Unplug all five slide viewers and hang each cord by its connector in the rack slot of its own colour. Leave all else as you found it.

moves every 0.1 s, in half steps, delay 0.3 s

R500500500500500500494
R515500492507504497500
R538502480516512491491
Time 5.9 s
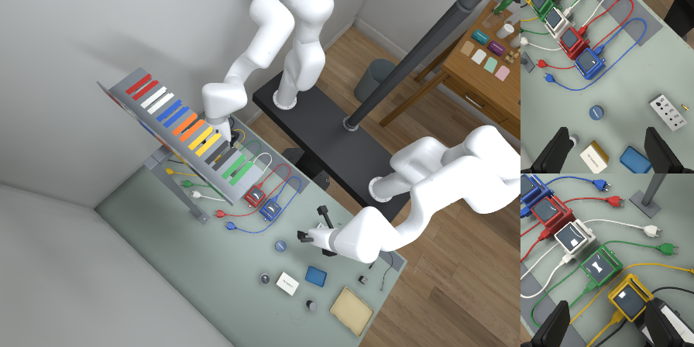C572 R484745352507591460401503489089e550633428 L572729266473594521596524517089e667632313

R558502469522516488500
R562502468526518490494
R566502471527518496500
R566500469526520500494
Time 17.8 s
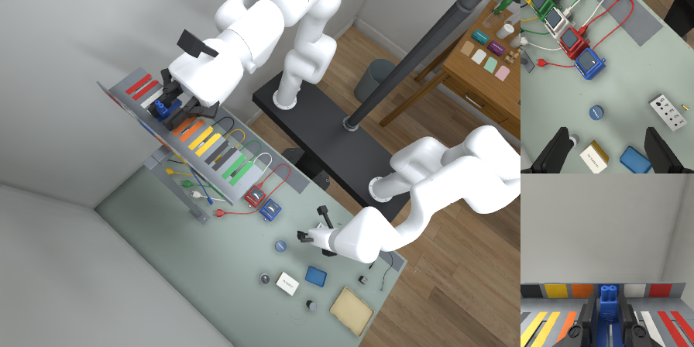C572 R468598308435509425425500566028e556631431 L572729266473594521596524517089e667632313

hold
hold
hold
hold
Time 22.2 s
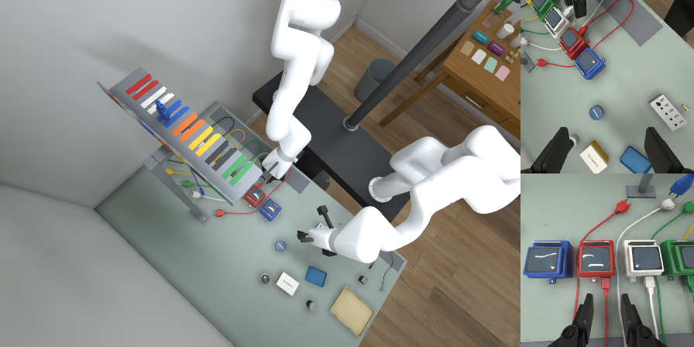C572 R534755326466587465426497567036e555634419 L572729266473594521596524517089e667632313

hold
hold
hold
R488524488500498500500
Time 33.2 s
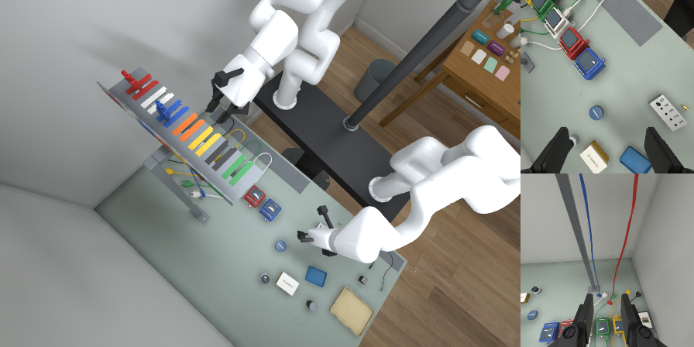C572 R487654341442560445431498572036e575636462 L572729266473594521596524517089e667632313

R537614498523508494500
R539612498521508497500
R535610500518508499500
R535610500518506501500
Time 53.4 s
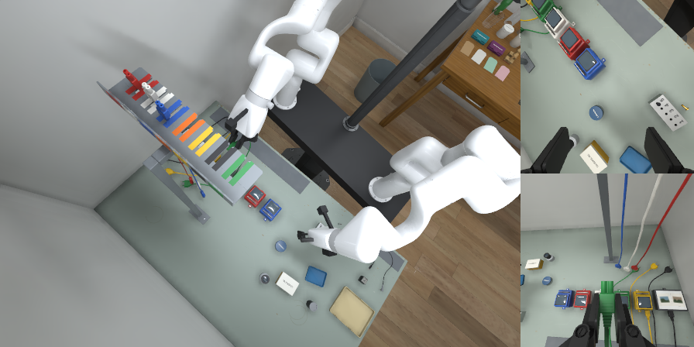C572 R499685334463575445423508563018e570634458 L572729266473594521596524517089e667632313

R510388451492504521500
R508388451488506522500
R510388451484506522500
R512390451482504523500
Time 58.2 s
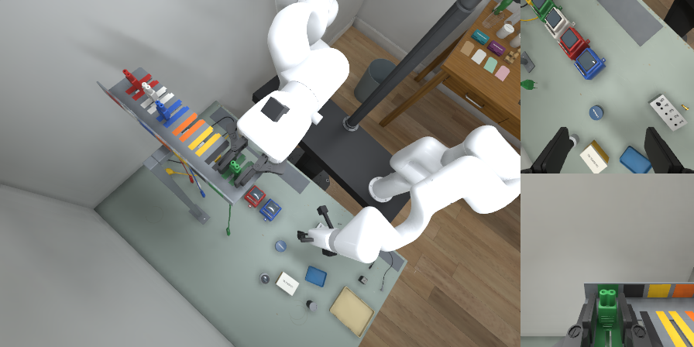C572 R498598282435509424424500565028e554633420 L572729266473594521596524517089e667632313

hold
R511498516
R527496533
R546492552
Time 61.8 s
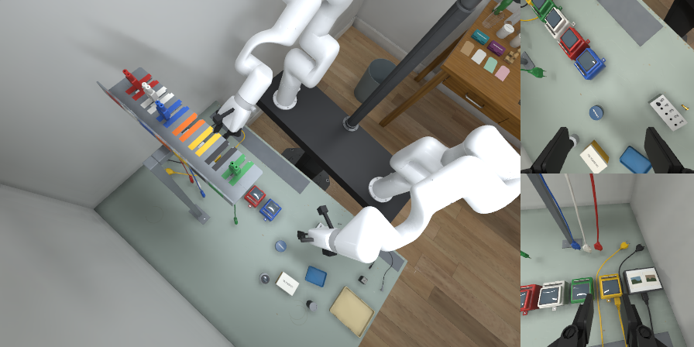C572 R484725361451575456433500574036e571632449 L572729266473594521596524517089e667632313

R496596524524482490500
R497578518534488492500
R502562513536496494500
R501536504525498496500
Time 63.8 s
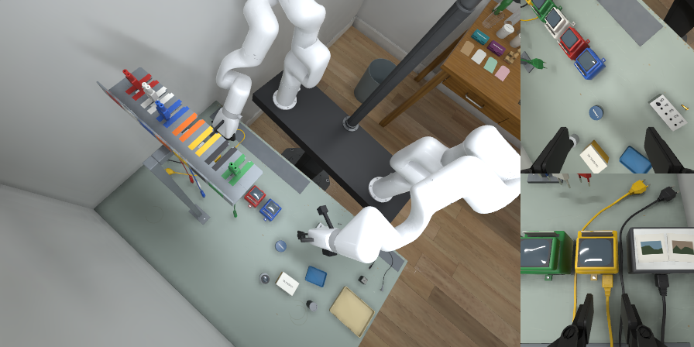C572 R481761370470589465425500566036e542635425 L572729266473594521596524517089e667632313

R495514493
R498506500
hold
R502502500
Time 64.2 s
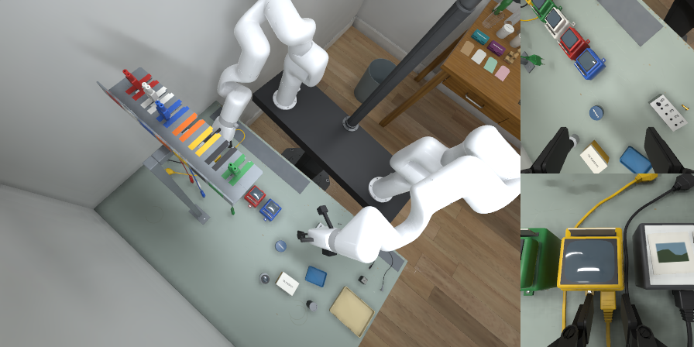C572 R478771367470589465424500565036e535640413 L572729266473594521596524517089e667632313

R502502500500500500464
hold
hold
hold
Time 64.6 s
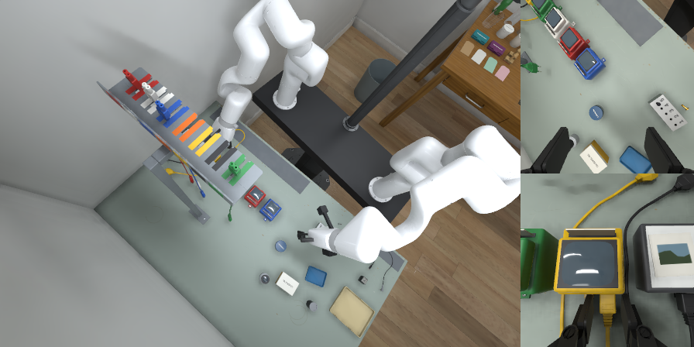C572 R478771367470589465424500565036e535641412 L572729266473594521596524517089e667632313

R500500498
hold
R502500498
R506500503
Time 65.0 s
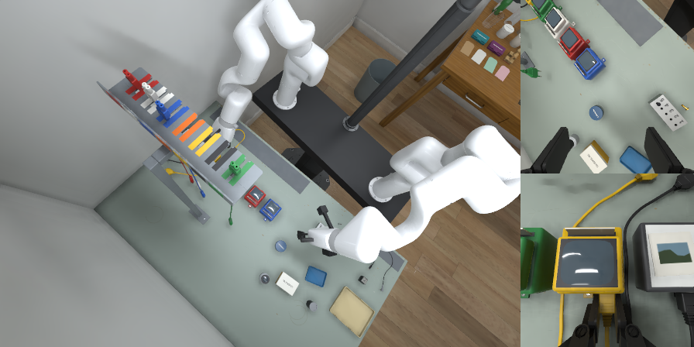C572 R478772367470589465424500566018e535641412 L572729266473594521596524517089e667632313

R512500510
R521500522
R531498534
R536490539
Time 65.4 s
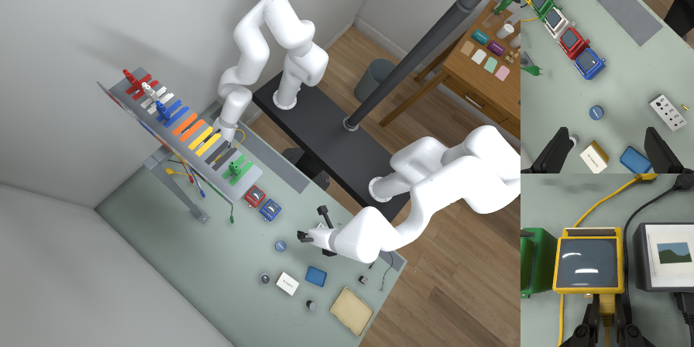C572 R478772367470589465425500566018e535641412 L572729266473594521596524517089e667632313

R528476529498500500500
R507450507485500506500
R502428500472502507500
R496402489465502512500
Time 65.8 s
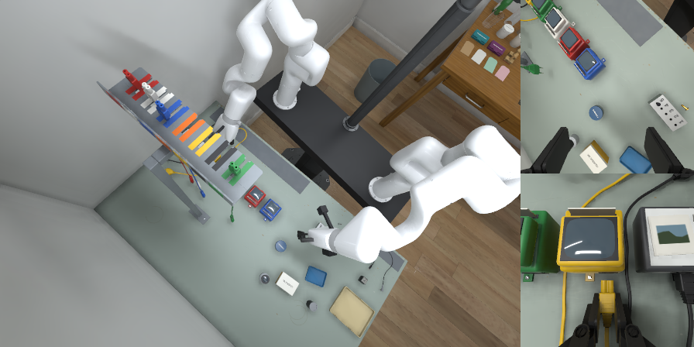C572 R482772371470589465424500565018e537640414 L572729266473594521596524517089e667632313

R495386483463504514500
R496378475467506515500
R494380473474508512500
R495380467484506511500
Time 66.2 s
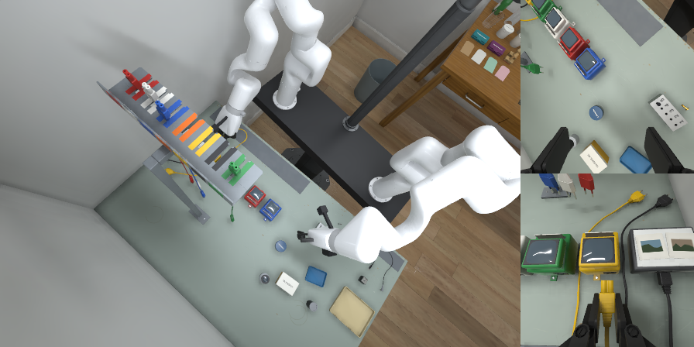C572 R483758372465581452425506566018e543635424 L572729266473594521596524517089e667632313

R498384465494506509500
R497384461503506509500
R497382459509504508500
R501386458512502510500
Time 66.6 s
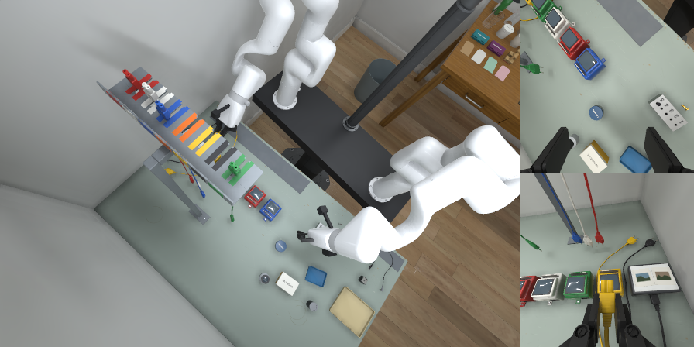C572 R482734367456567440427512567018e558631442 L572729266473594521596524517089e667632313

R499386457510504512500
R504388454508502512500
R502386454504502511500
R504388452500502510500
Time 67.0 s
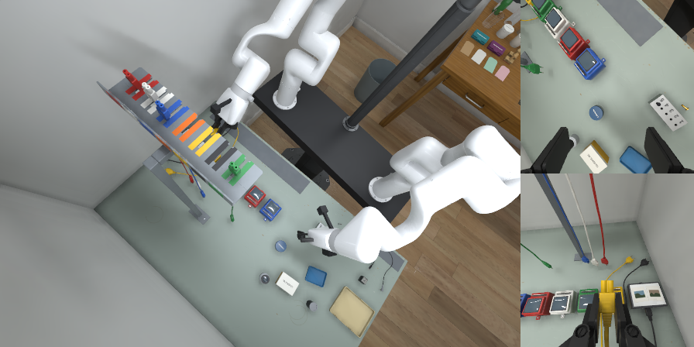C572 R482710359450566444428504570018e570635460 L572729266473594521596524517089e667632313

R504388450496502511500
R506388450492502513500
R506390450490500512500
R509390449488500512500
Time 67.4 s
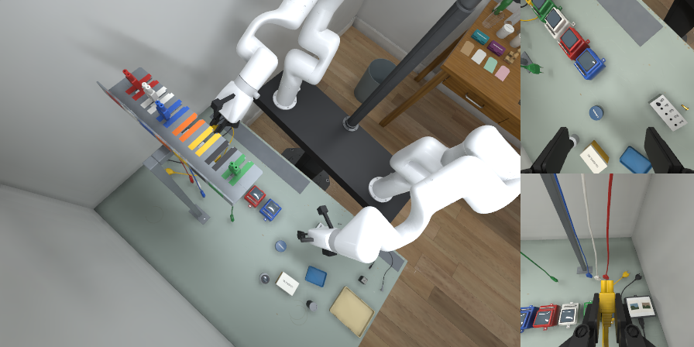C572 R482688349444564447429497571018e572636464 L572729266473594521596524517089e667632313

R509388447488498512500
R513390449486498512500
R513390449484498513500
R517386450483498515500
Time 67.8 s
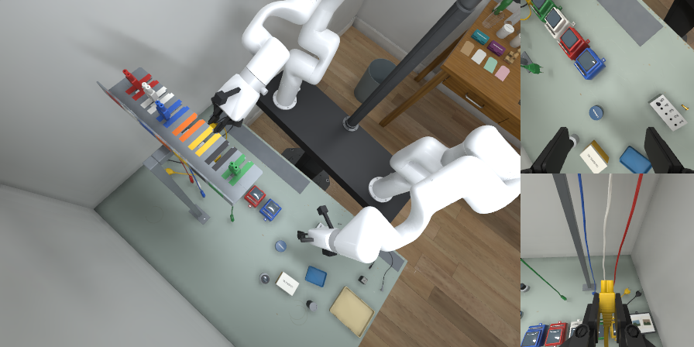C572 R484665339439555444430495571018e573635461 L572729266473594521596524517089e667632313

R515388450483496515500
R517388450481496515500
R521386451481494515500
R522388453479494515500
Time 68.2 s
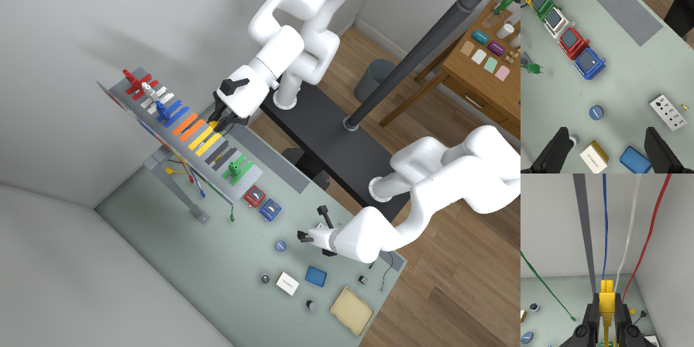C572 R486643329435544438430496571018e572634456 L572729266473594521596524517089e667632313

R522388455479494515500
R521396459479494515500
R520406463481494515500
R517424474484494511500
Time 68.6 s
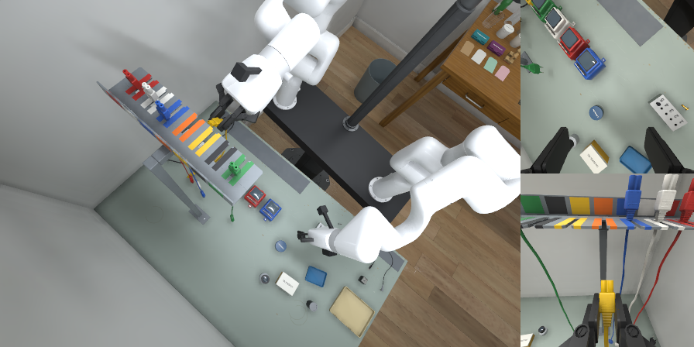C572 R490620319434529431427498569018e570632450 L572729266473594521596524517089e667632313

R511442482488496510500
R508462487493498507500
R506480491495500503500
R500494498
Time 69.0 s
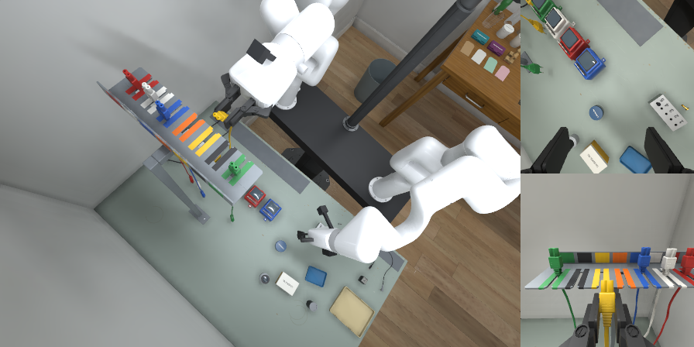C572 R494602312435514426425500566018e568631444 L572729266473594521596524517089e667632313

hold
hold
hold
R500500500
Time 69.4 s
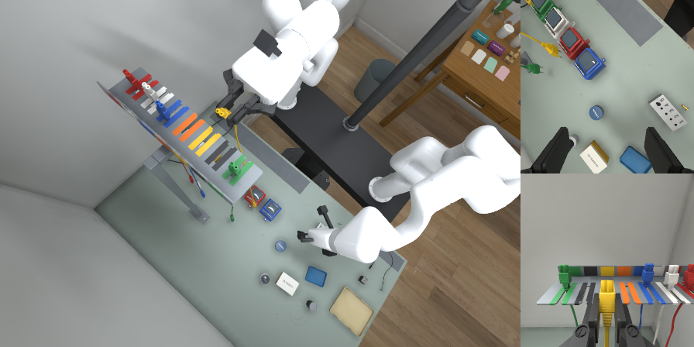C572 R495596310435509425424500566018e567631442 L572729266473594521596524517089e667632313

hold
hold
hold
hold
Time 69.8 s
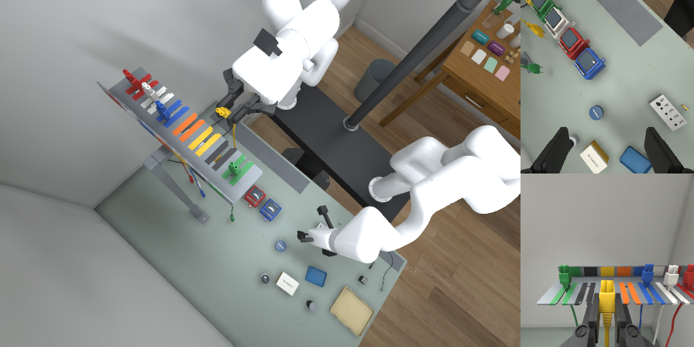C572 R495596310435509425424500565018e567631442 L572729266473594521596524517089e667632313

hold
R483500479
R466502460
R454508448
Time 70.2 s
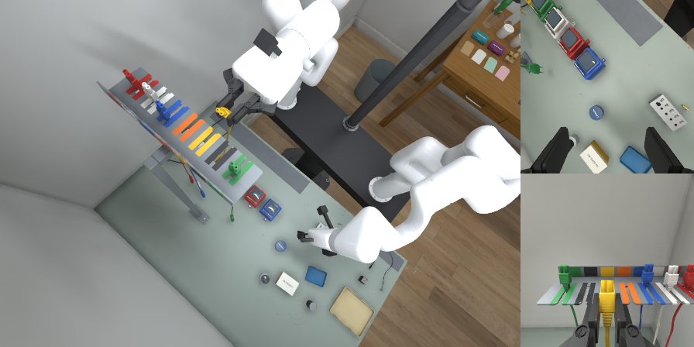C572 R495596310435509425424500565018e567631442 L572729266473594521596524517089e667632313

R461504455
R468498462
R470506464
R474508473
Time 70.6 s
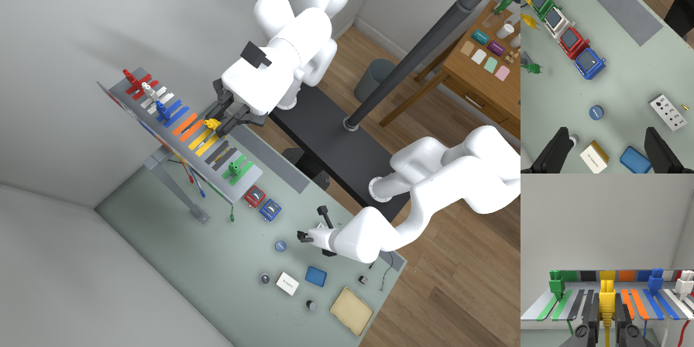C572 R490597303435510425425500566018e562631435 L572729266473594521596524517089e667632313

R487504484500500502510
R497498495
hold
hold
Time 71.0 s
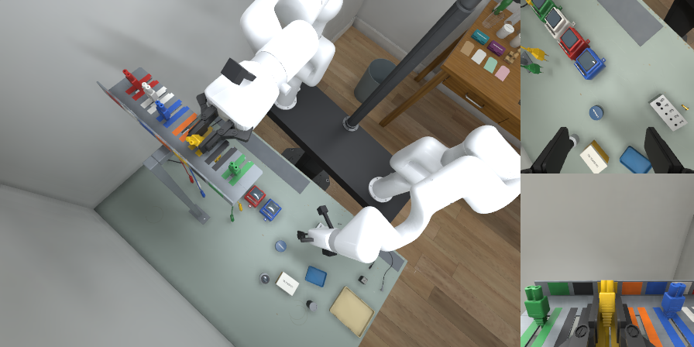C572 R484598296435509425424500565018e557632428 L572729266473594521596524517089e667632313

hold
hold
hold
hold
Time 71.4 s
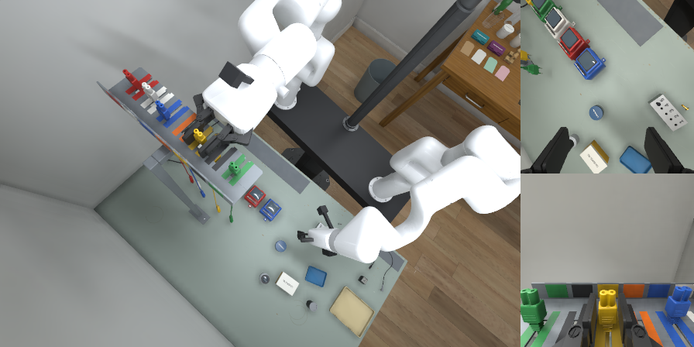C572 R483598295435509425424500565028e556632427 L572729266473594521596524517089e667632313

hold
hold
hold
R514498515
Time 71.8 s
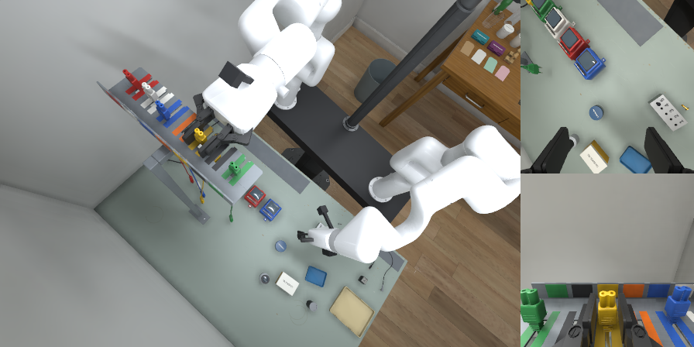C572 R483598296435509425424500565028e556632427 L572729266473594521596524517089e667632313

R527496533
R544492552
R552496562500500500532
R558506567
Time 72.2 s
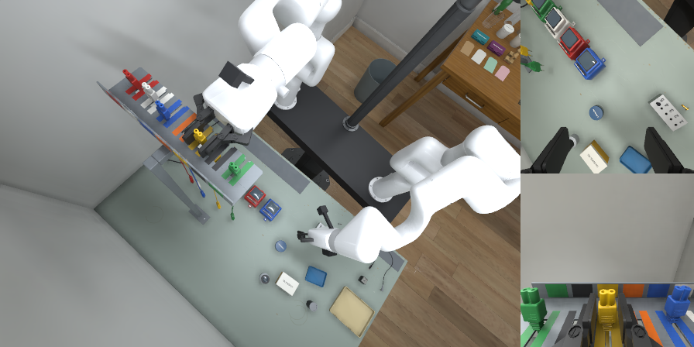C572 R484598296435509425424500566028e557632428 L572729266473594521596524517089e667632313

R563504572500500498540e546506577
R558514565500500498540
R549520559500500498540
R535520543502500500540
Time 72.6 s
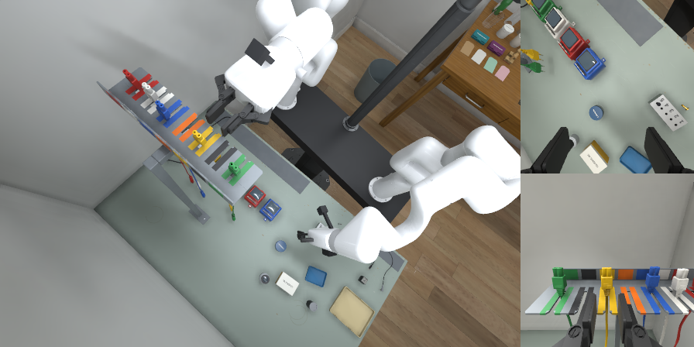C572 R494597308435508425424500565028e566631440 L572729266473594521596524517089e667632313

R528516529502500500540
R514510515502500498530
hold
R498500502500500500500
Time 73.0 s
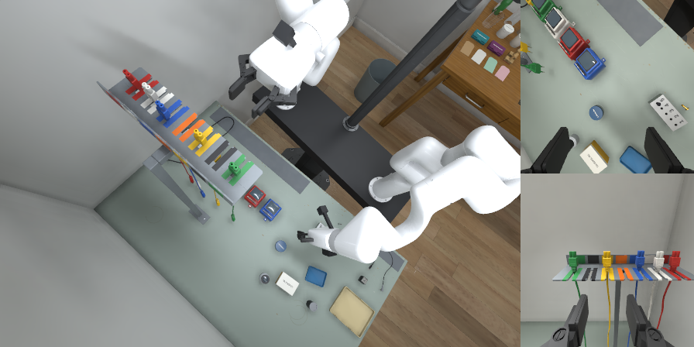C572 R504600320435508425424500565059e574633453 L572729266473594521596524517089e667632313

hold
hold
hold
hold
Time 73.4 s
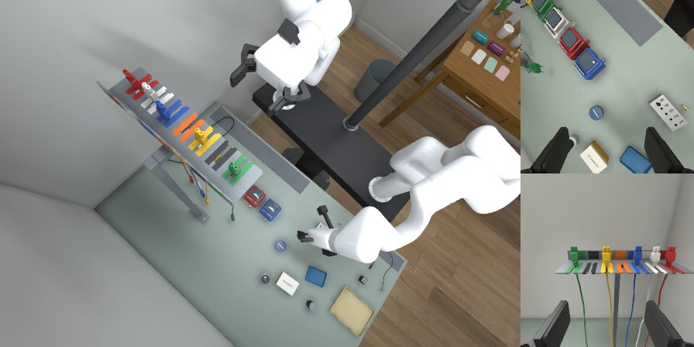C572 R505601322435509425424500565089e576634455 L572729266473594521596524517089e667632313

hold
hold
hold
hold
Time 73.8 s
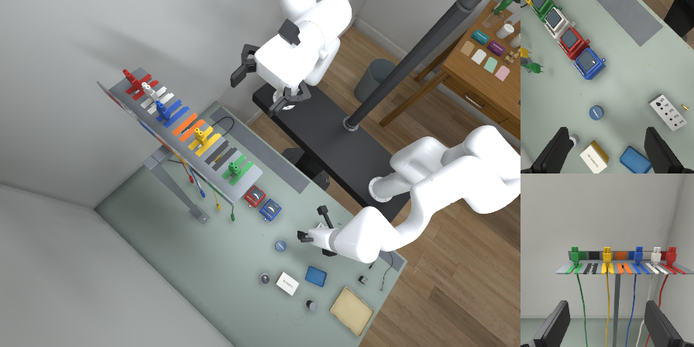C572 R506601322435509425424500565089e576634455 L572729266473594521596524517089e667632313

hold
hold
hold
hold
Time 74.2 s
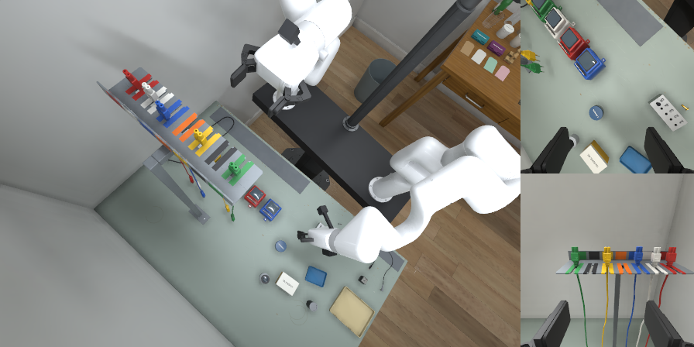C572 R506601322435509425424500565089e576634455 L572729266473594521596524517089e667632313

hold
hold
hold
hold
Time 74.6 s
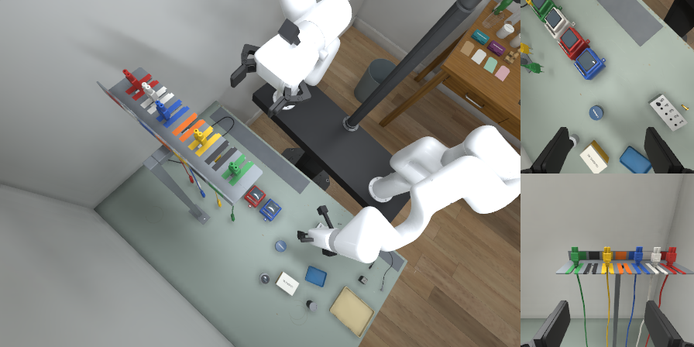C572 R506601322435509425424500565089e576634455 L572729266473594521596524517089e667632313

hold
hold
hold
hold
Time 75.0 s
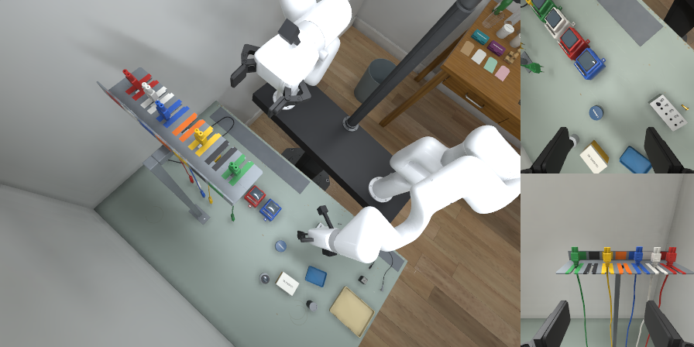C572 R506601322435509425424500565089e576634455 L572729266473594521596524517089e667632313

hold
hold
hold
hold
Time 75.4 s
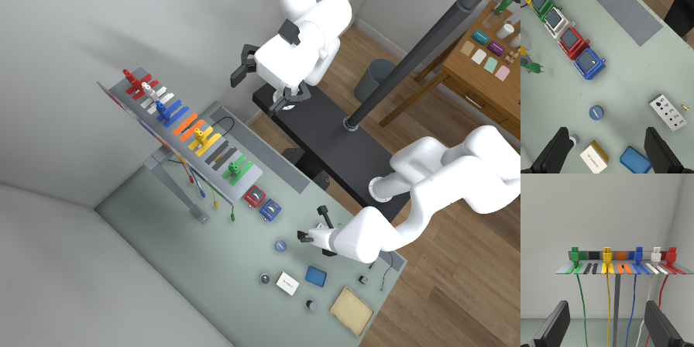C572 R506601322435509425424500565089e576634455 L572729266473594521596524517089e667632313

hold
hold
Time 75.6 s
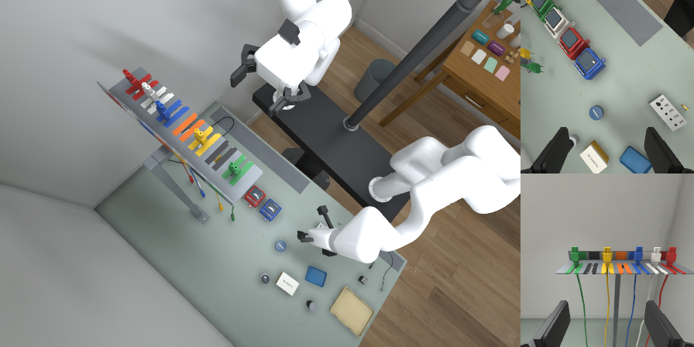C572 R506601322435509425424500565089e576634455 L572729266473594521596524517089e667632313

hold
hold
hold
hold
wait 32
done
